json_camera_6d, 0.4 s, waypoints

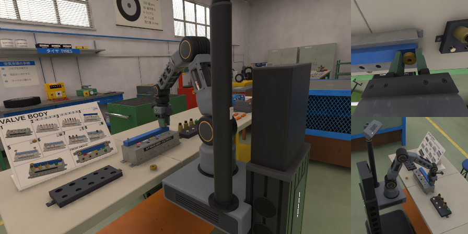R -61 38 1090, 7 96 25, 60 -24 76, 29. Base. Camera 1262, -7 -97 -24
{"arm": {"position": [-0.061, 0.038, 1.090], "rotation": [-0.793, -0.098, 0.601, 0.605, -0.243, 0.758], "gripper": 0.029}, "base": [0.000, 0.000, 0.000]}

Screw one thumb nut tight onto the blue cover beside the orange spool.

{"arm": {"position": [-0.062, 0.039, 1.089], "rotation": [-0.024, -0.253, 0.967, 0.998, -0.070, 0.007], "gripper": 0.000}, "base": [0.000, 0.000, 0.000]}
